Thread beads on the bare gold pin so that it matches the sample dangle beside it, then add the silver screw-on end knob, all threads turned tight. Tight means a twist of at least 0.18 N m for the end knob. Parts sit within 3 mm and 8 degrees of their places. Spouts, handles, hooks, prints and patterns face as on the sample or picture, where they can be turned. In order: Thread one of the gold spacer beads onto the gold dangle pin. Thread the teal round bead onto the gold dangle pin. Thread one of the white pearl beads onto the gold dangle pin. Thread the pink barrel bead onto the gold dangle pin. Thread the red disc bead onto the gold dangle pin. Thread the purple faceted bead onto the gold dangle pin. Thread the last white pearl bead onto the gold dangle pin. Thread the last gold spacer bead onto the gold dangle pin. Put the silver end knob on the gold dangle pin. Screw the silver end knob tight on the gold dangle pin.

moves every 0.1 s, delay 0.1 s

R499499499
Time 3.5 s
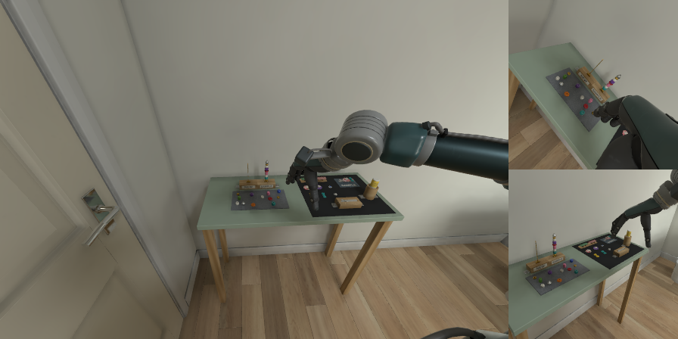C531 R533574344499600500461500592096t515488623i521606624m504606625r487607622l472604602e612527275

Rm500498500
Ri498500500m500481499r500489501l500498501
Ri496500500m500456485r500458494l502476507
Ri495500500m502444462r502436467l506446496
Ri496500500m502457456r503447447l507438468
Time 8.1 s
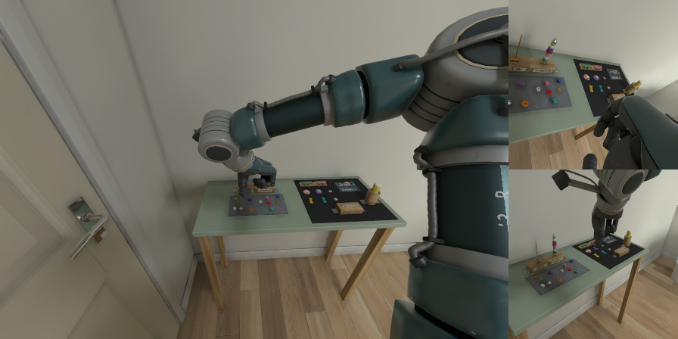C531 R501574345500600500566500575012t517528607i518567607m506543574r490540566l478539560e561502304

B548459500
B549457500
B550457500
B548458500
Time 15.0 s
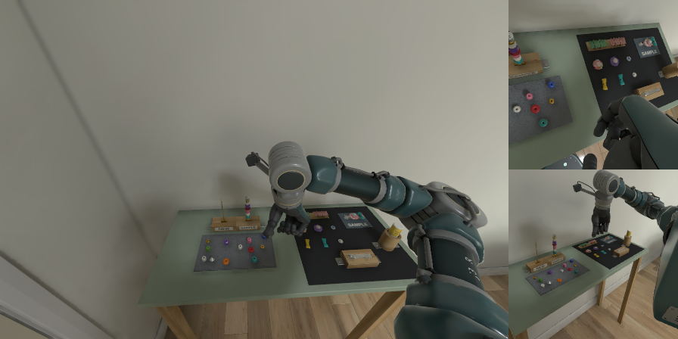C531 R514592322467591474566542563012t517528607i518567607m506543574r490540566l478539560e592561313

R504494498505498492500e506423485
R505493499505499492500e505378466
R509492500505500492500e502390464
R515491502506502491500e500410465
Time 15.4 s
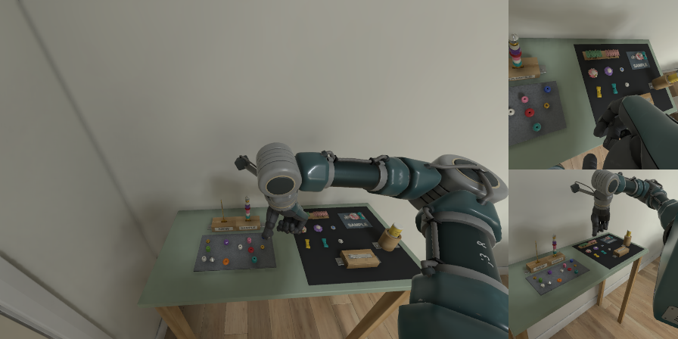C531 R513590321477595478566532568012t517528607i518567607m506543574r490540566l478539560e590546313

R520489503506504491500e501431467
R519489503506504491500e499455476
R511492501505502493500e498477488
R506496501503501495500e497489495
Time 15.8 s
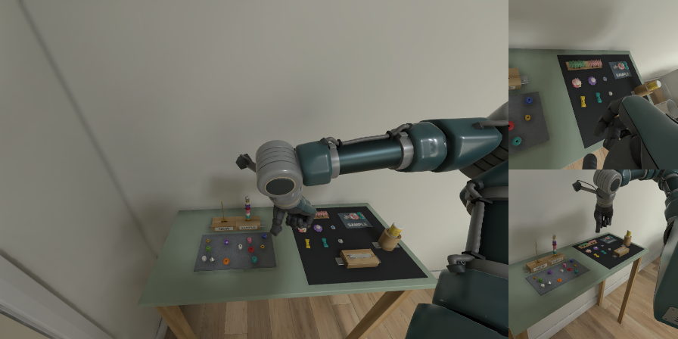C531 R520587323487598486571519568012t517528607i518567607m506543574r490540566l478539560e589521304

R505496501502501496500e499491495
R504496499502501497500e500493495
R503496499502500498500e500495496
R502497499501500498500e500497497
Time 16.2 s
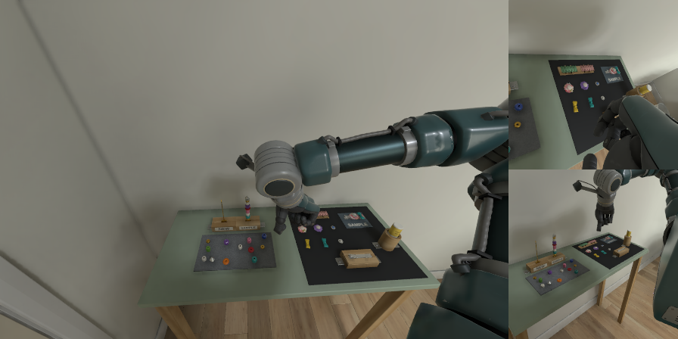C531 R522586324492599489573514567012t517528607i518567607m506543574r490540566l478539560e588516302

hold
hold
R499499499501500500500
hold
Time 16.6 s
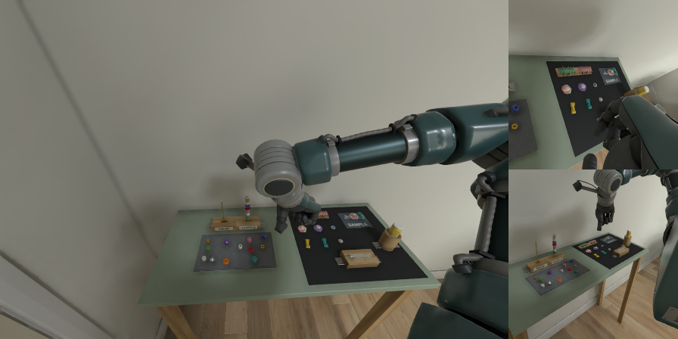C531 R523585324493599489573512568012t517528607i518567607m506543574r490540566l478539560e587515301

hold
hold
R494503500e497505507
R487507503e489507515
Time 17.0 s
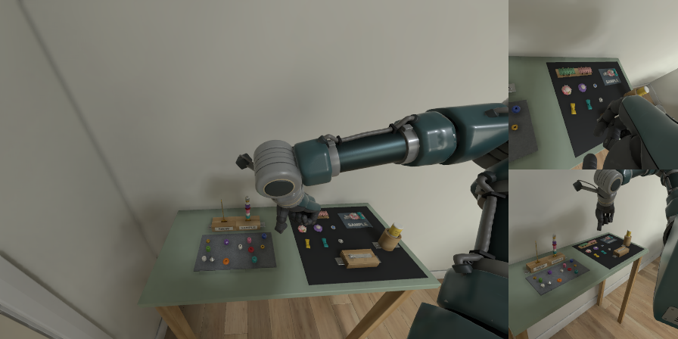C531 R523585324493599490573512568012t517528607i518567607m506543574r490540566l478539560e587515301

R475514509501500499500e473501522
R464519513502500499500
R456523514502500499500
R454525516502500499500
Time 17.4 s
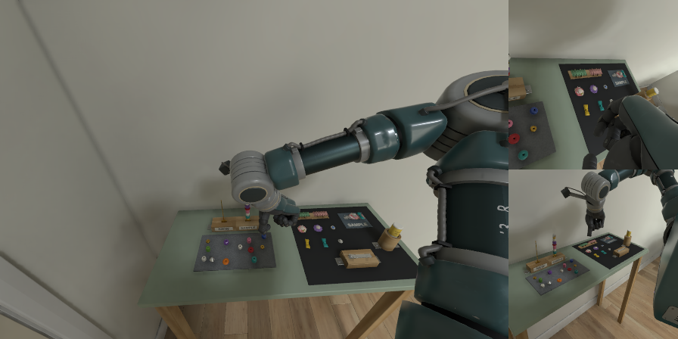C531 R511592328494599491573510568012t517528607i518567607m506543574r490540566l478539560e576515309

R454526516502500499500
R454526516503500499500
R453526516503500499500e445511516
R453526517502499499500e447515513
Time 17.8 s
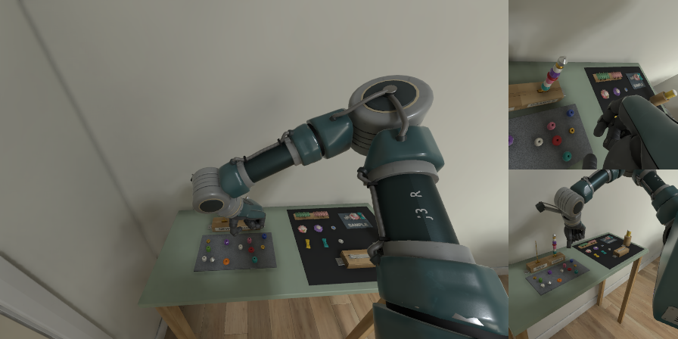C531 R492603335497600494573507568012t517528607i518567607m506543574r490540566l478539560e552517319

R453526517502499499500e448518510
R454525517503500499500
R454525516503500499500e454531508
R453525516e462545510
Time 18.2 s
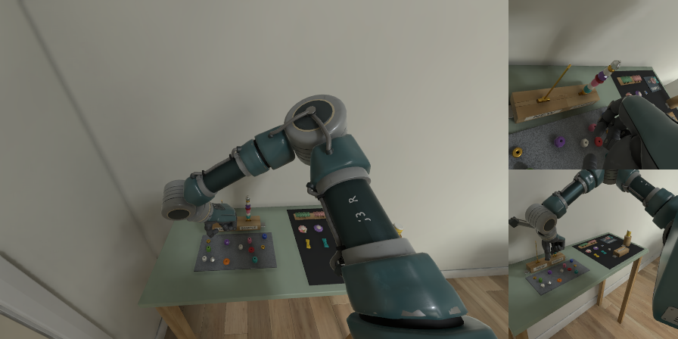C531 R472614343499600497573503568012t517528607i518567607m506543574r490540566l478539560e529524324

R457525516502500500500e466546507
R462522514503500499500e466536500
R471515510e472522496
R482509505
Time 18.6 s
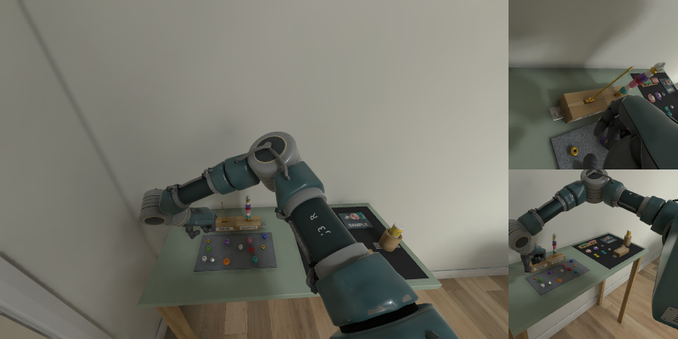C531 R455624349500600499573501569012t517528607i518567607m506543574r490540566l478539560e513540325

R492504503
hold
hold
hold
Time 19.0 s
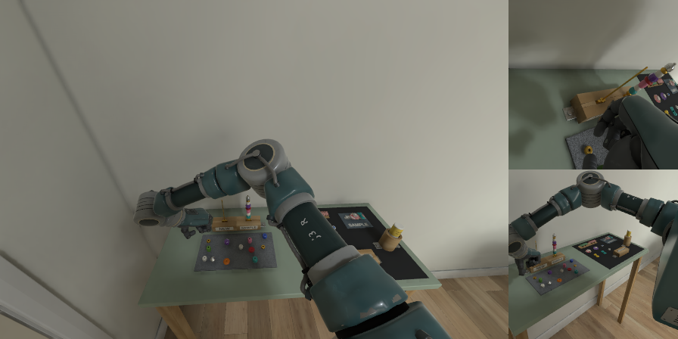C531 R452626351500600500573500569012t517528607i518567607m506543574r490540566l478539560e508544324

R503503498
R506509498e506510504
R510516498e510519507
R512519498
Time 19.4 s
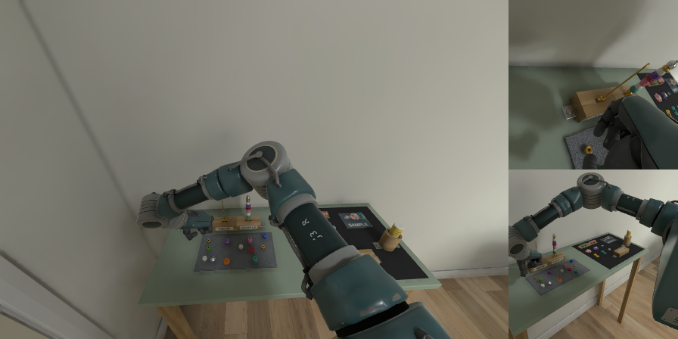C531 R453629351500600500573500569012t517528607i518567607m506543574r490540566l478539560e510545325

R512521497
R512520497501499500500e509517505
R508517497e508518504
R504513498e503515502
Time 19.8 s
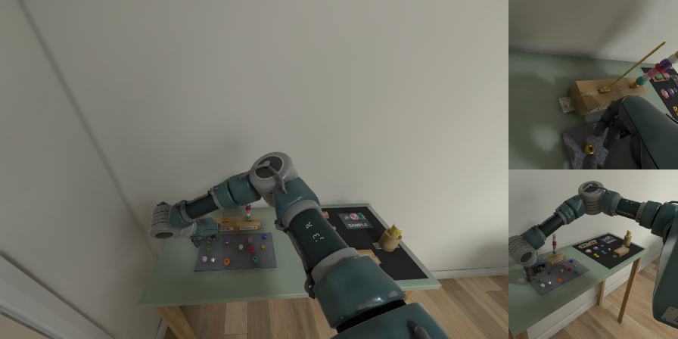C531 R458638350500600500572500569012t517528607i518567607m506543574r490540566l478539560e514553328

Re502510501
hold
R500500499
hold
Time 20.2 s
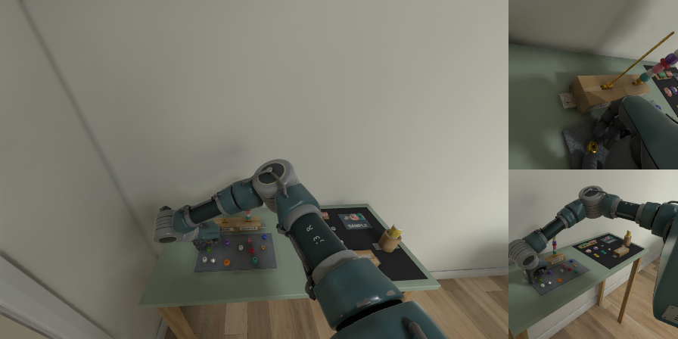C531 R459641350500600500572500569012t517528607i518567607m506543574r490540566l478539560e515557328

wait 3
R499500499
R499501499
hold
R500501498
Rt500499500
hold
Ri499500501
hold
hold
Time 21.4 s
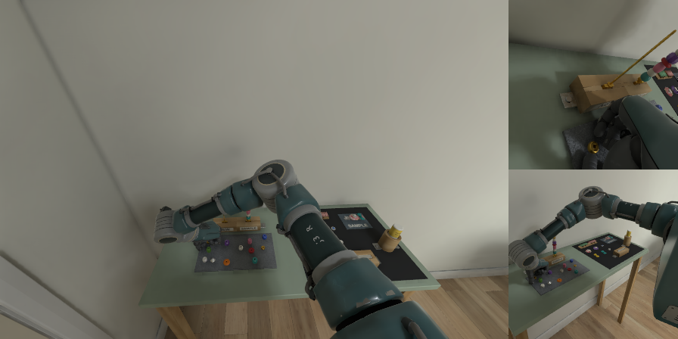C531 R459641350500600500572500569012t517527606i517566607m506543574r490540566l478539560e515557328

R499501499
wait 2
Rt500502500i500498501
Rt500505500i500496500
R499500499
Ri500495500
Ri500496500
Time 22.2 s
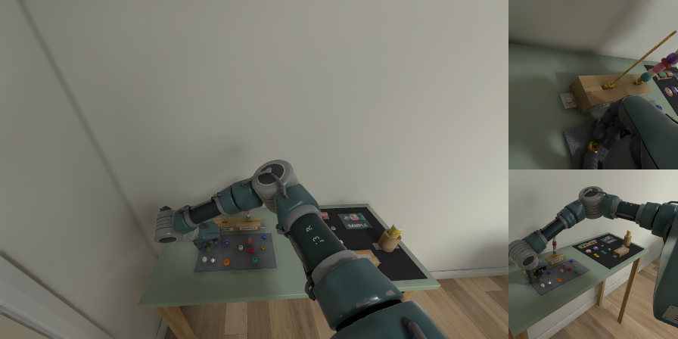C531 R459641350500600500572500569007t517531606i518563607m506543574r490540566l478539560e515558328

Rt500501500i500496500
Rt500502500i500496500
Rt500503500i500496500
Rt500503500i500496500
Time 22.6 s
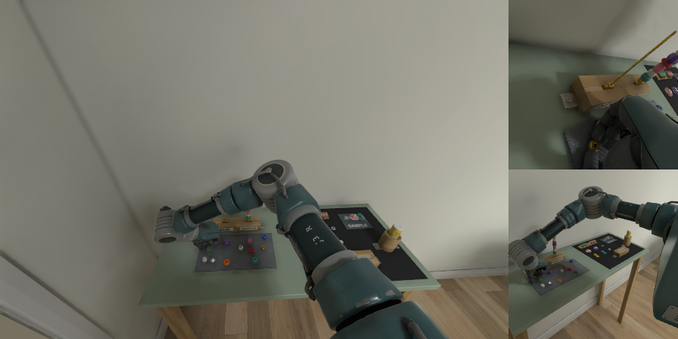C531 R459641350500600500572500569003t517533606i518559607m506543574r490540566l478539560e515558328

Rt500499500i500499500l501500499
Rt501502498i501498498m500500498r500501499l501500498
Ri501497498m500500497r500500497l501500497
Rt501504498m500500497
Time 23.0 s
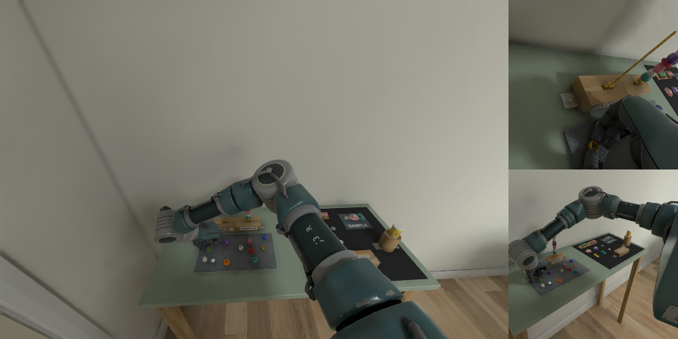C531 R459641350500600500572500569002t517533606i519558607m506543573r490540565l479539559e515557328

Rm500500497r500500497l501500497
Ri500497499m500500497r500500497
Rm500500497l500500498
Rm500500497r500500497l500500498
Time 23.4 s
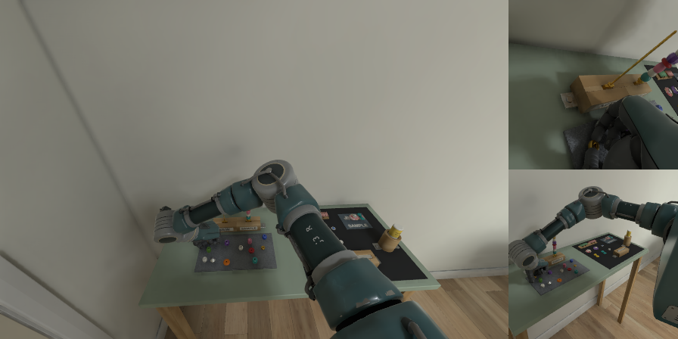C531 R459641350500600500572500569001t518534605i519558607m506543569r490540561l479539556e515558328

hold
Rm500500497r500501498l500501498
R500499499
R500495499
R500488499i501496499m500501499r500501499l500501499
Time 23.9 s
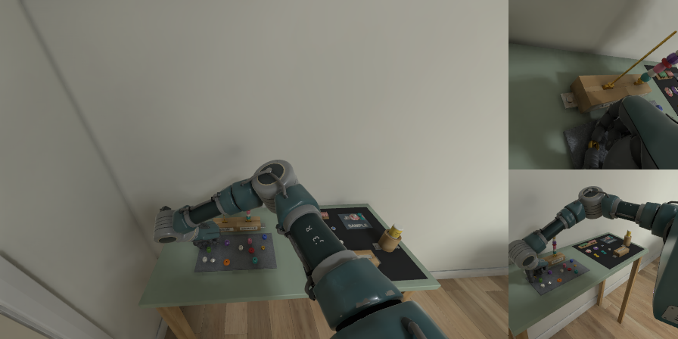C531 R459641350500600500572500569001t518534605i518558607m506543566r490540559l478540553e515557328

R500477499
R501468501
R504460504500499500500t500503499r499501499
R506455507500497500500e513472500
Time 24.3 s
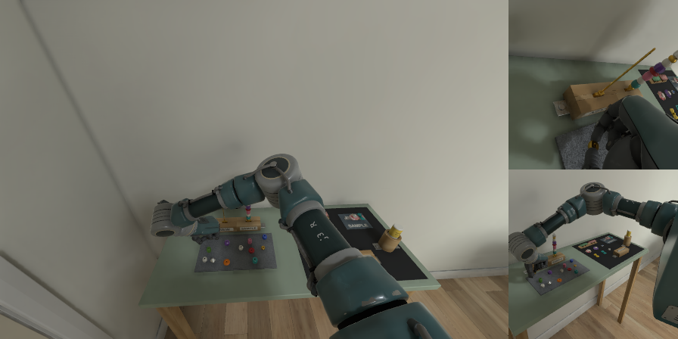C531 R459633350500600500572500569002t518534606i519558608m506544565r490541558l478541552e517553329

R506451508500496500500e515471499
R507451509500496500500e515473498
R511456513499497499500e517477498
R515463518500497499500e518481498
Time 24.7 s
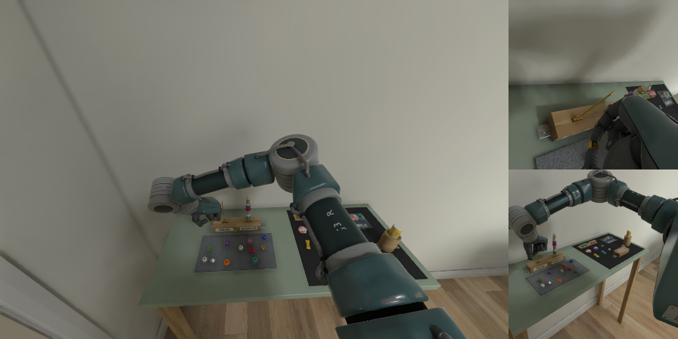C531 R462613354499600500569500573002t518534606i519558608m506544565r489542557l478541552e524541329

R518476523500498500500e519490500
R520489525e518497501
R516497521
R510500512
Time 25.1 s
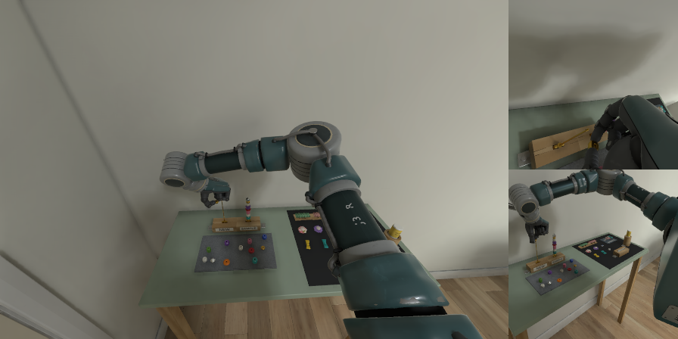C531 R469602364500600500566500575002t518534606i519558608m506544565r489542557l478541552e532536328

R504500505
hold
hold
hold
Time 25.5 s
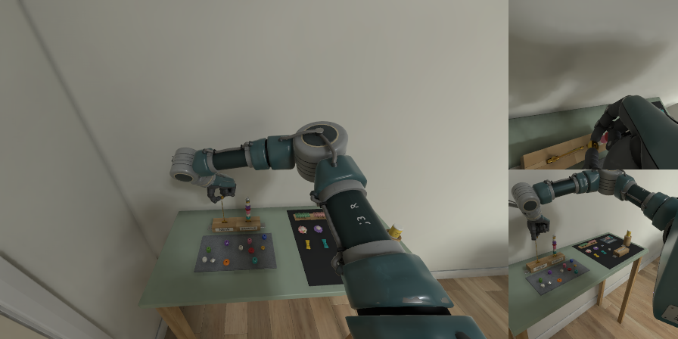C531 R472602367500600500566500575002t518534606i519558608m506544565r489542557l478541552e534536328

hold
hold
R499500497
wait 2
R499499499
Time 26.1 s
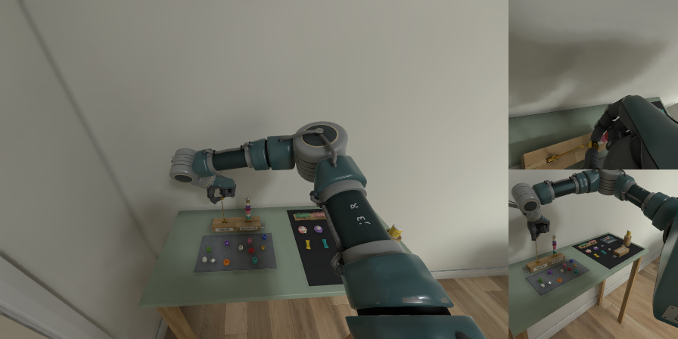C531 R472602367500600500566500575002t518534606i519558608m506544565r489542557l478541552e534536328

hold
R499500499
R499503501
R498507503i500496497
R498509502
R499508500
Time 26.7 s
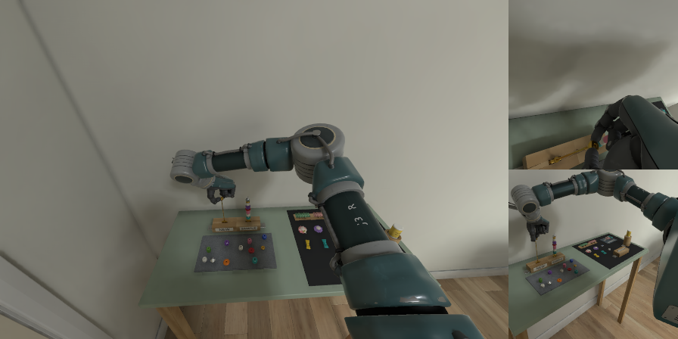C531 R471605368500600500566500575002t518534606i518558608m506544565r489542557l478541552e533537329

R500508499
R500508499501500501500
R500511499503500503500
R500514498505500505500
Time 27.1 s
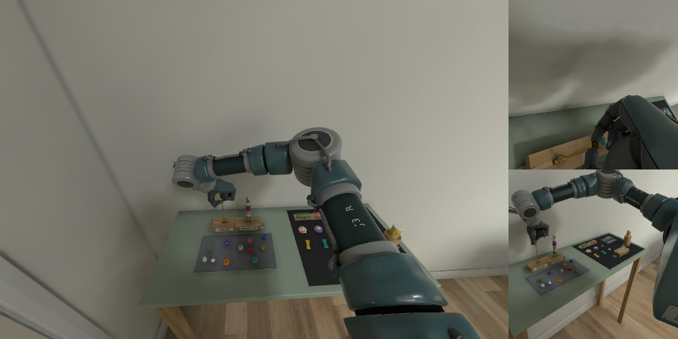C531 R471608369499600501566500575002t518534606i518558607m506544565r489542557l478541552e533539329

R500517498506500506500
R500518498507500507500e508507502
R501518499507500507500
R500517498506500507500
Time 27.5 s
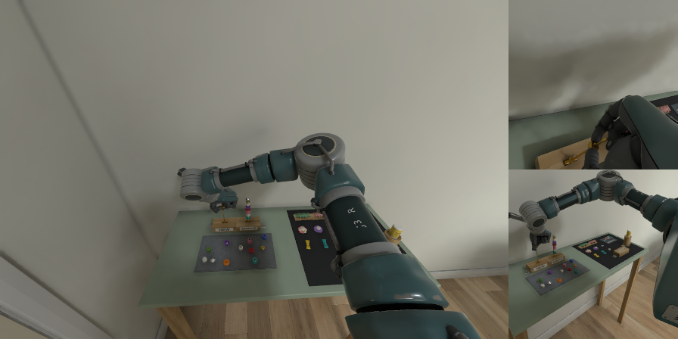C531 R471616369489599510566500575002t518534606i518558607m506544565r489542557l478541552e536543330

R500518498506500507500
R500518498506500507500
R500517499506500505500
R500516499504500504500
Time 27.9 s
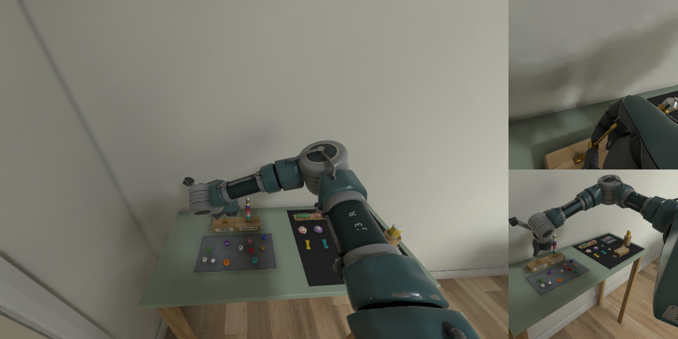C531 R470623369480596518566500575002t518534606i518558607m506544565r489542557l478541552e540547331

R500516499
R500516499501500501500t500502500e496508501
R500514499
R499511498
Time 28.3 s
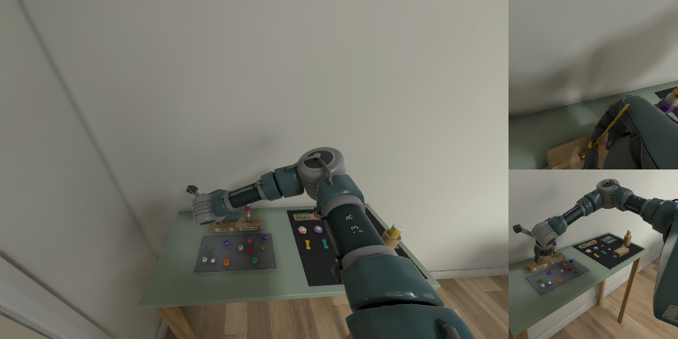C531 R470631369477595521566500575002t518534606i518558607m506544565r489542557l478541552e540551331

R500507498
hold
hold
hold
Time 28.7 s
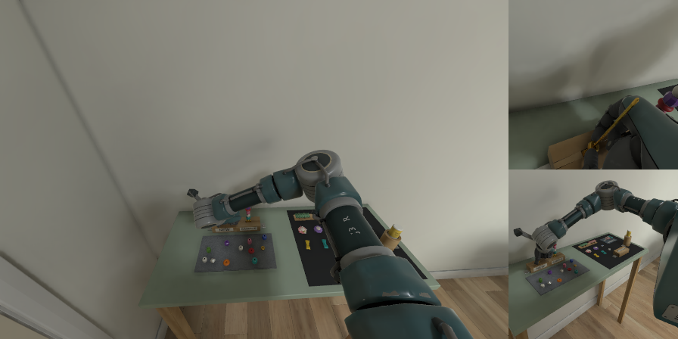C531 R470633369477595521566500575002t518533607i518558607m506544565r489542557l478541552e539553332

hold
R500499500
hold
hold
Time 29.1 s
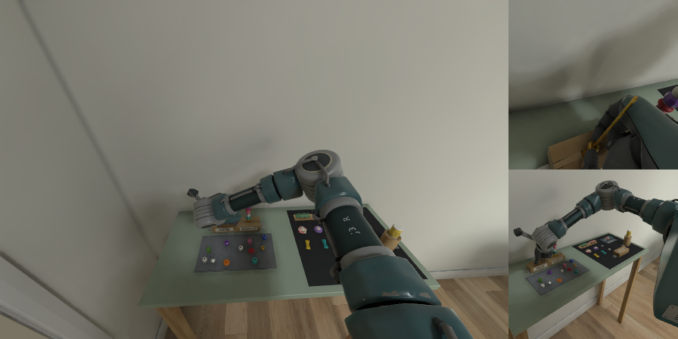C531 R471633369477595520566500575002t518533607i518558607m506544565r489542557l478541552e539553332

hold
Rt500502499i500498499
Rt500501500i500499500
Rt500499500i500501500
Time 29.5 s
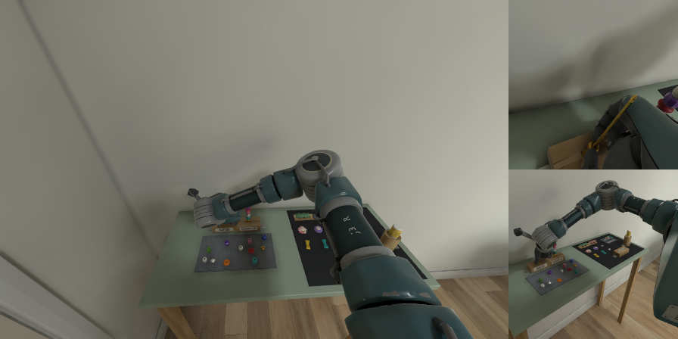C531 R471633369477595520566500575002t518533607i518558607m506544565r489542557l478541552e539553332

Rt500498500i500502500
Rt500497501i500503500
Rt500496501i499503500
Rt500496500i499505500m500499504r500499502l500499502
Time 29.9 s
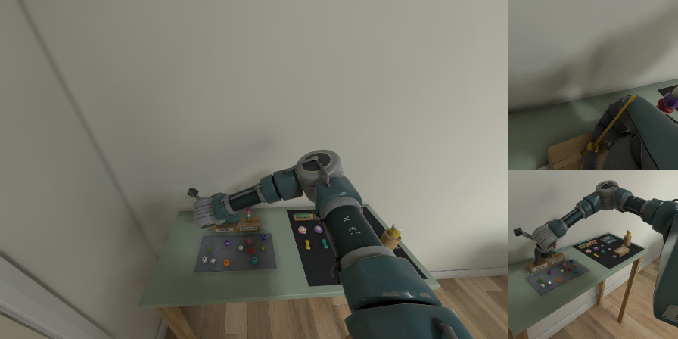C531 R471633369477595520566500575006t518531607i518560607m506544565r489542557l478541552e539553332

Rt500498499m500500506r500499504l501498503
Ri500503500m500500506l501497503
Ri500502500m500500505l501499505
Rm500500504r500500502
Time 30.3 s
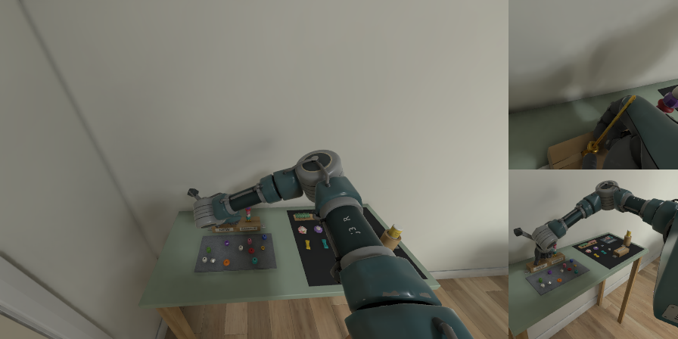C531 R471633369477595520566500575011t518528607i518565607m506544570r490541561l479539555e539553332

Rr500500502
R502499497r500500502
R505499494m500500501r500500502l500500501
R510497486r500500502
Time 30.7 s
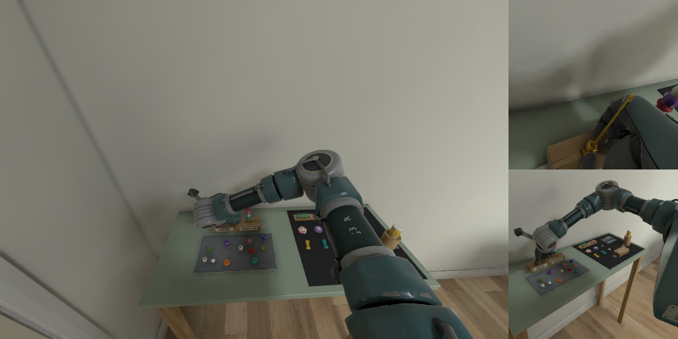C531 R471633369477595520566500575011t518528607i518566607m506544574r490541563l479539559e540553331

R513495475r500500502e512495499
R512494466e514499499
R508493460e511507499
R505493464e508507500
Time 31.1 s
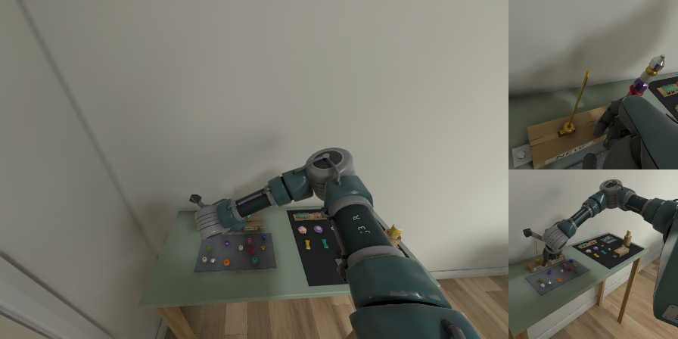C531 R476631358477595521566500575011t518528606i518566607m506543574r490541565l478539559e545551331

R502494475
R501497486
hold
hold
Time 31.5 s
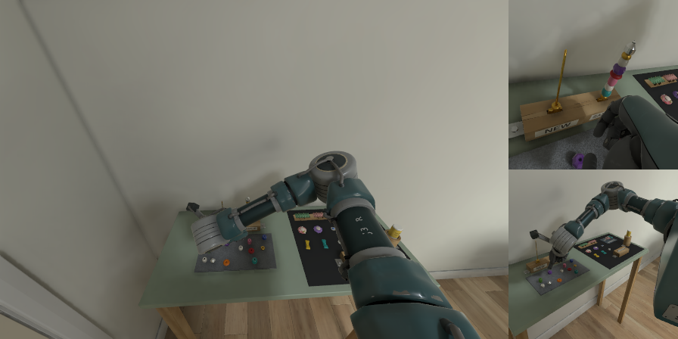C531 R478629349477595521566500575011t518528606i518566607m506543574r490541565l478539559e547553331

hold
R499499499t500499501i500501503m500500501
Rt500493509i499509512m499501512
Rt501480517i500524518m498513534
Rt501468516i503532514m499544547
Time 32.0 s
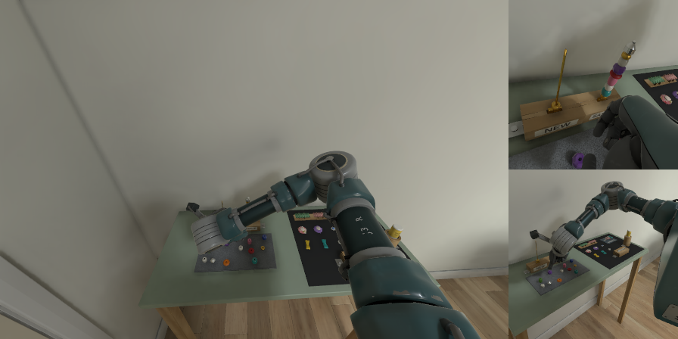C531 R478629349477595521566500575014t518527609i517568612m506543577r490541565l478539559e547553331

Rt499468508i506529505m501558538
Rt498479501i506516499m502550518
Rt497490498i504507498m502526502
Rt498496499m501510499
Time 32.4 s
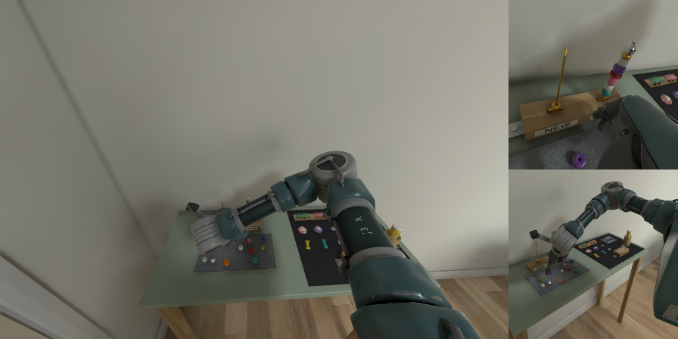C531 R478629349477595520566500575093t517492624i522604625m506597626r490541565l478539559e547553331

hold
hold
hold
R502499496499501499500t500505501i500495500m500494500
R505499492498501497500t500511501i500490500m500488500
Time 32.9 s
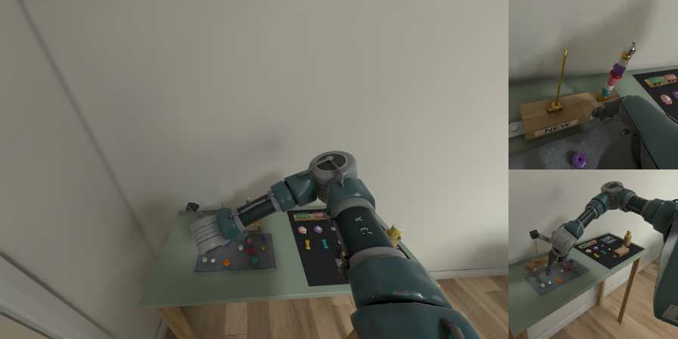C531 R478629349477595521566500575096t515488623i523604625m507606625r490541565l478539559e547553331

R511498487496502495500t500512501i500490500m500487500
R516498482494502493500t500513500m500488500
R520498478491503492500t500512500i500493499m500488500e506494499
R523498475490504490500t500513500i500489500m500488500
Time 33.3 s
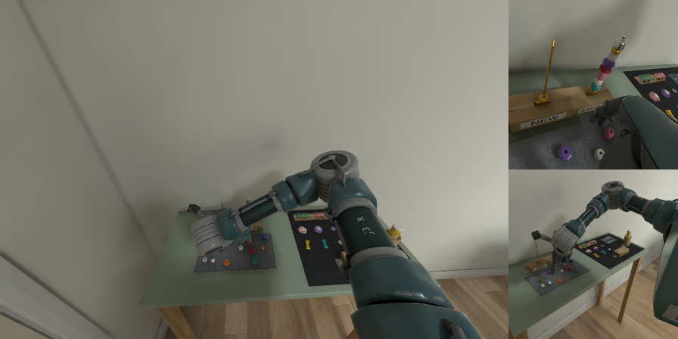C531 R482629344484597516568500573077t515501624i523592626m507593625r490541565l478539559e548553331

R522497476491504490500t500514500i500489500m500488500
R518498478492503492500t500512500i500489500m500488500
R512499485494502494500t500510500i500488500m500488500
R508500490496501496500t500509500i500488500m500493500
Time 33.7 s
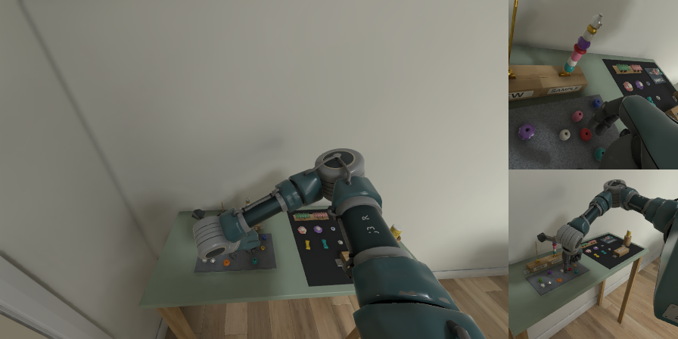C531 R492628334497600504572500570048t515516624i523580626m507578625r490541565l478539559e550551331

Rt500502500i500495500m500495500
Rt500502500i500496500m500497500
Rm500499500
Rt500511498i500493499m499495499r500500499l501500499
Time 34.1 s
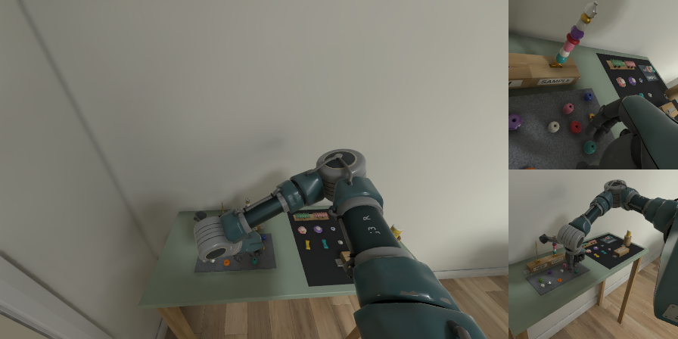C531 R494629332500600500572500569032t515523624i523570626m507569625r490541565l478539559e550551331

R500500499t500501500i500499500m500499500r500499501l501500500
R505503499t500508498i500496499m500495499r500500499l501500499
R511507498t500497501i500503500m500502501r500500501l500500501
R515512498500501500500
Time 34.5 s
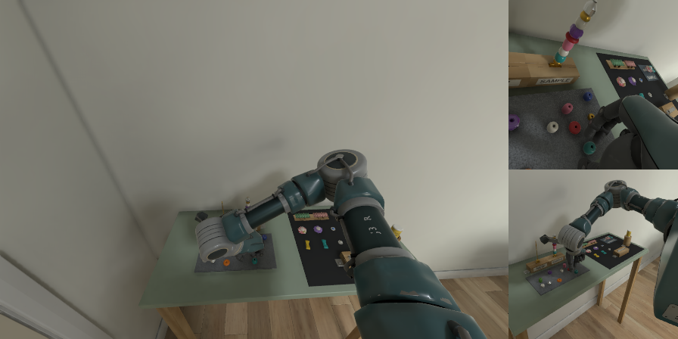C531 R496630332500600500572500569022t515529623i523565625m506566625r490540565l479539559e551552331

R514515498
R509515499m500501500e506506499
R503513499e500504500
R500507499
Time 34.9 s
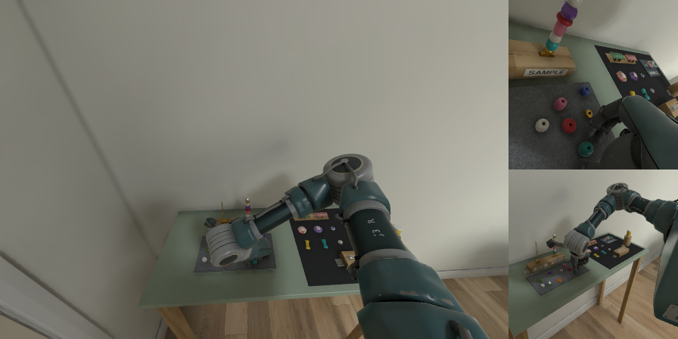C531 R500635332500600500573500569027t515526624i523568625m506568625r490541566l478539560e555554330

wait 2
Rt500503500i500498500m500497500
Rt500506500i500496500m500495500
Rm500495500
Rt500505500i500496500m500495500
